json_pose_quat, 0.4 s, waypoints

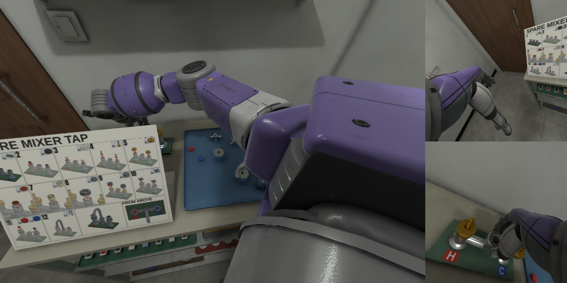R 639 -328 88, 0 0 -100, 41 -91 0, 34, tips 14 23 124, 24 72 125, 6 72 125, -10 40 64. L 401 291 319, 0 0 -100, -100 0 0, 96, tips 15 12 123, 21 -106 124, 4 -106 125, -13 -107 122. Base. Head -60 43. Camera 124 -72 483, 37 -64 -68, -86 -51 0
{"right": {"position": [0.639, -0.328, 0.088], "rotation": [0.000, 0.978, 0.209, -0.001], "gripper": 0.034, "thumb": [0.014, 0.023, 0.124], "index": [0.024, 0.072, 0.125], "middle": [0.006, 0.072, 0.125], "ring": [-0.010, 0.040, 0.064]}, "left": {"position": [0.401, 0.291, 0.319], "rotation": [0.000, 0.707, -0.707, 0.001], "gripper": 0.096, "thumb": [0.015, 0.012, 0.123], "index": [0.021, -0.106, 0.124], "middle": [0.004, -0.106, 0.125], "ring": [-0.013, -0.107, 0.122]}, "base": [0.000, 0.000, 0.000], "head": [-1.039, 0.742]}

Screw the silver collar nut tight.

{"right": {"position": [0.640, -0.328, 0.088], "rotation": [-0.001, 1.000, -0.001, 0.001], "gripper": 0.018, "thumb": [0.020, 0.060, 0.110], "index": [0.022, 0.052, 0.119], "middle": [0.005, 0.052, 0.117], "ring": [-0.010, 0.041, 0.059]}, "left": {"position": [0.402, 0.291, 0.319]}, "head": [-1.037, 0.742]}
